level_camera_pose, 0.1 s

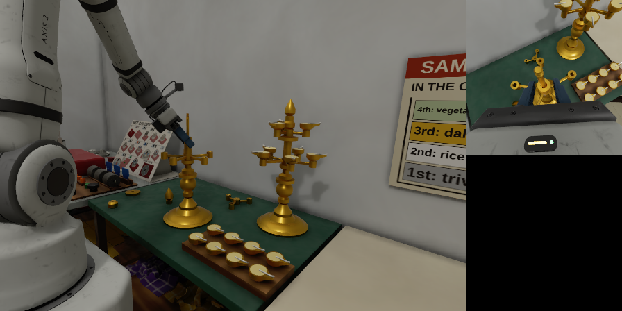R -138 117 769, 58 77 27, 42 0 -91, 37. Camera 369, 1 20 98, 100 -3 0
R466529442558577527542500409037

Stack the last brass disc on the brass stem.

R463527441
